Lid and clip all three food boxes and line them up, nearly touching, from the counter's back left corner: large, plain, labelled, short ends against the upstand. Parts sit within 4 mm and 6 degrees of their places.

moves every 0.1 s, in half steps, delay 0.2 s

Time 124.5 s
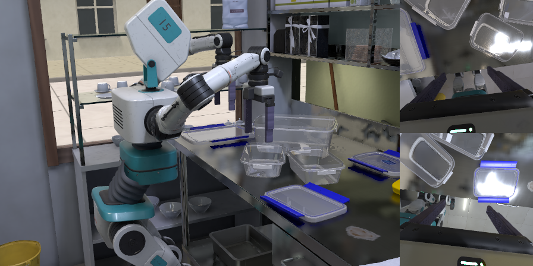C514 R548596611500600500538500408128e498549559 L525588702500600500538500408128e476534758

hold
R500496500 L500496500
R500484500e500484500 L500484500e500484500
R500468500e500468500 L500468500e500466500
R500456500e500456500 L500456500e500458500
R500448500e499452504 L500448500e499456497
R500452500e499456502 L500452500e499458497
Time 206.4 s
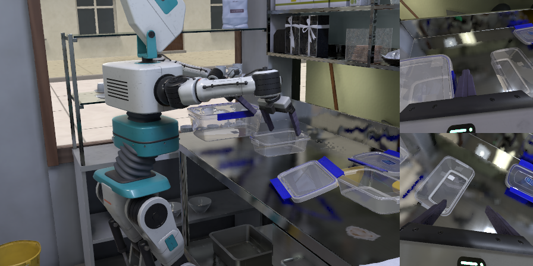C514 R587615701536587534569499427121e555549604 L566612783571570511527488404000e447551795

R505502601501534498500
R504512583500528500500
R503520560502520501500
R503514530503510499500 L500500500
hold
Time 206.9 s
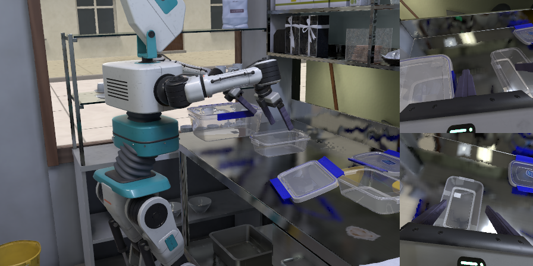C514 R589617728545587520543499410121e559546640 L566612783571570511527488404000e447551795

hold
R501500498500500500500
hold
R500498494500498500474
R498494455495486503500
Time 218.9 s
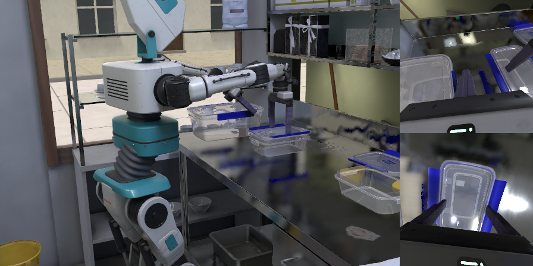C514 R587622730500600500539500408123e554551663 L566612783571570511527488404000e447551795

R499522504
hold
hold
hold
hold
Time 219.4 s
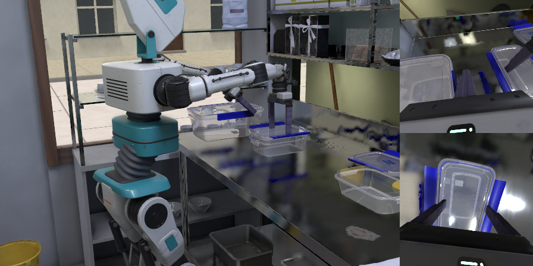C514 R587622730502600497539496408122e553551665 L566612783571570511527488404000e447551795

R498508508507498504460
R498484508507498504460
R500474506506500502460
R502480501504500501460
R498492499502500501460
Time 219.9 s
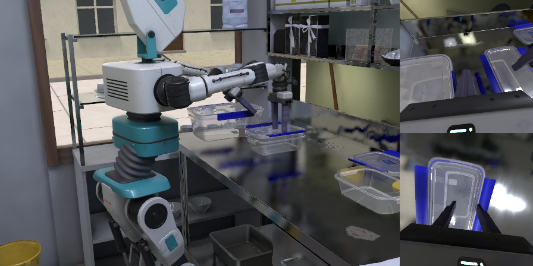C514 R587621730501600498540498408055e553550664 L566612783571570511527488404000e447551795

R500500500502500501460
R499500502500500500460
R500500500500500500476
hold
hold
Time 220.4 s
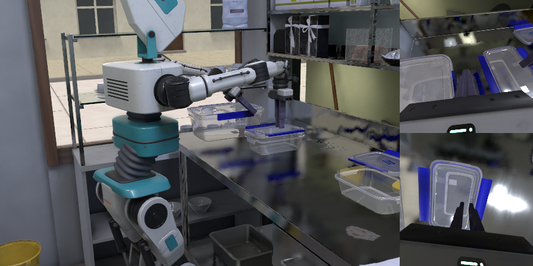C514 R587619730501600500540499408016e553549663 L566612783571570511527488404000e447551795

hold
hold
R493502515498502499532
R486502529496502499540
R484502535496502499540
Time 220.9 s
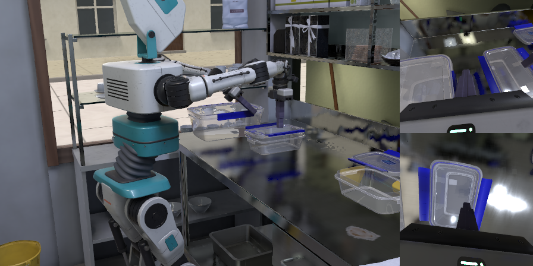C514 R587619730501600500540500408000e553549663 L566612783571570511527488404000e447551795

R487502534496502499540
R487502534494502498540
R487502532494502498540
R491502520498502499540
R498500508500500500522
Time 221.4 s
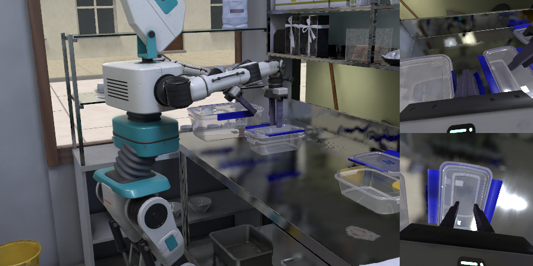C514 R584619739501600496538496408053e546551676 L566612783571570511527488404000e447551795

hold
R500502500
R500512500
R501522498
R501524498
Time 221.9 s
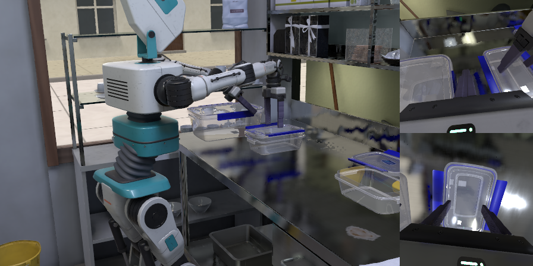C514 R582619742501600495538494407095e543552681 L566612783571570511527488404000e447551795

R501520498
R500512500
R500504500501500498518
R500504500
R500506500
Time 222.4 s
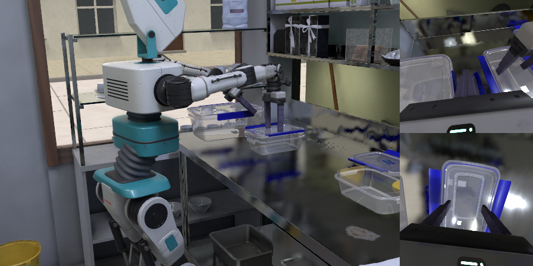C514 R582624741502600495537494407095e544555680 L566612783571570511527488404000e447551795

hold
hold
hold
hold
hold
R500504500501500503500
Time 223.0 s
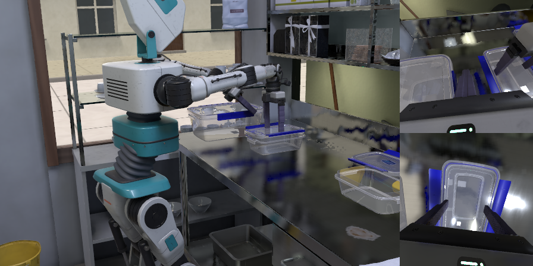C514 R582624741503600494537494407111e544554679 L566612783571570511527488404000e447551795

R500496500503500503500
R500484500507500504500
R500476500509500505500
R500474500508500502500e513480481
R500484500504500501500e505484491
hold
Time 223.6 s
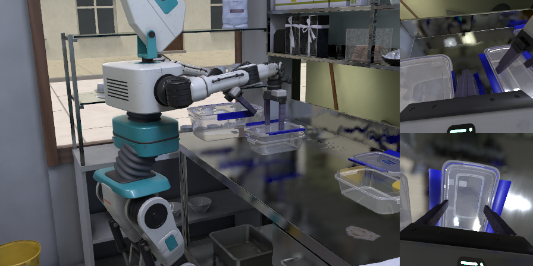C514 R583621741500600499537499407111e546553676 L566612783571570511527488404000e447551795

hold
hold
R503504491500498500500
R506510483500496500500
R506514487
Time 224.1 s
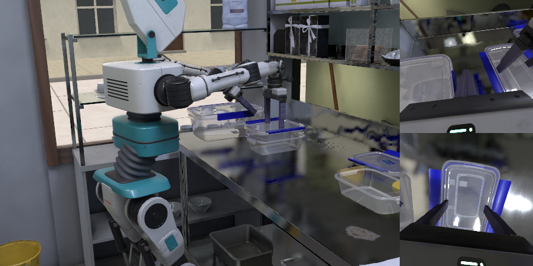C514 R583619741500600500538500407111e547551675 L566612783571570511527488404000e447551795

R501518496
R497520501
R500518500
R502510501
hold
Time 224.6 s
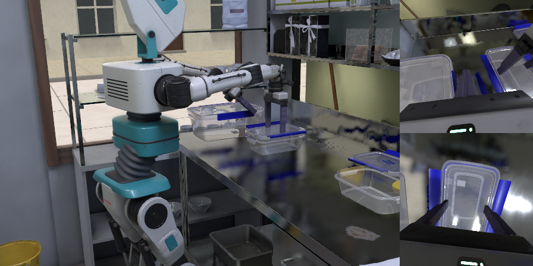C514 R583624739500600500539500408111e549553672 L566612784571570511527488404000e447551795

hold
R498500499500500500490
hold
hold
hold
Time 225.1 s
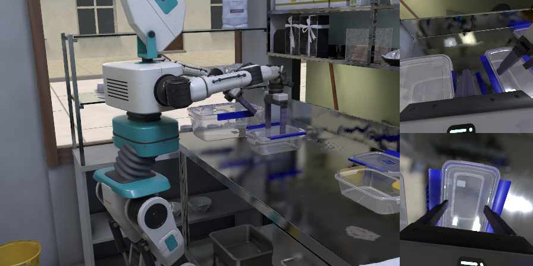C514 R583625739500600500539500408111e549553672 L566612783571570511527488404000e447551795

hold
hold
R500498500
R500488500
R500478500500500500460
R500470500500500500460
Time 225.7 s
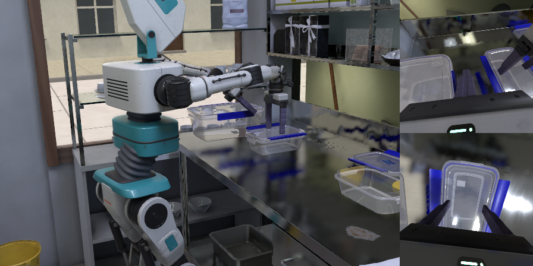C514 R583624739500600500539500408101e549553672 L566612783571570511527488404000e447551795

R500466500500500500460
R500478500
R500494500500500500460
R500500500500500500460
R500500500500500500460
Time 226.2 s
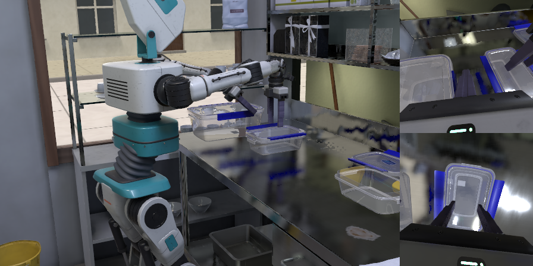C514 R583618739500600500539500408058e549550672 L566612783571570511527488404000e447551795

R500500500500500500470
hold
hold
R509500484508500494500 L514506465498502499500
R518498466518498489500 L528510429
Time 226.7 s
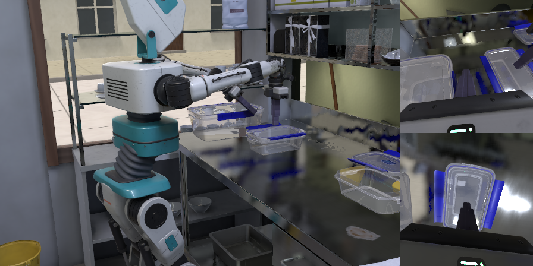C514 R583618739500600500539500408000e549550672 L566612783571570511527488404000e447551795

R524496453525496487500e549478375 L536512411498500499500
R521498454527496488500 L536512409498500499500
R518500458527498488500 L533514412498502499500e555506459
R516506457525498489500 L533516412498502499500e552504456
R512518470517498493500 L524522440
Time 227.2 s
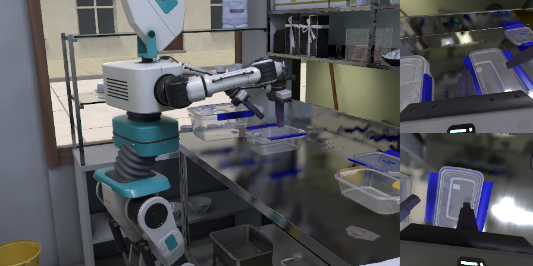C514 R588617729511598519542513410000e558547648 L574615764571570509526486404000e457553789

R504532489 L509534478
R499534502 L499534502
R499528502 L499526502
R500516500500500500500 L501514498
R499510497
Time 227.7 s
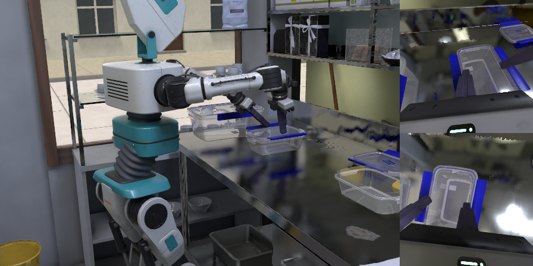C514 R590624725515595529544520412000e560550633 L577622754571569509526486404000e465557782

hold
hold
R505492485 L494490511
R512476470497500501500 L488474523
R520474458496500499500e497482470 L484472543502498501500
R519490454494500498500 L478490548504496501500
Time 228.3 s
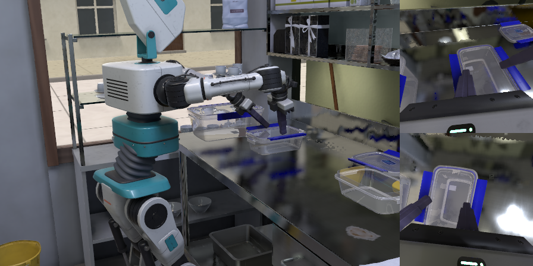C514 R590623723515595529544520412000e560551632 L577622755572569509525486404000e464557783

R513518468 L485518533
R506538489 L496538511
R501544498498502499500 L500544500e505520497
R499540504 L501538496e508516494
R498528508 L502528492
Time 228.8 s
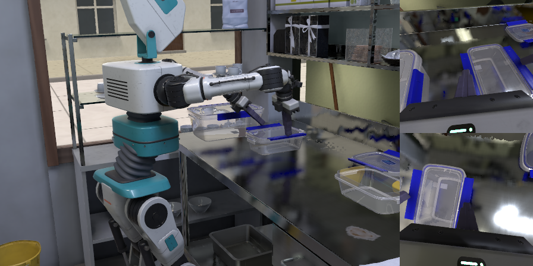C514 R594624715516595526544517412000e560550626 L573623763571570511527487405000e460557787

R496518513 L506518487
R492508518 L508508482
R491508522 L509506478
R494504517 L508506482
R494502511502498501500
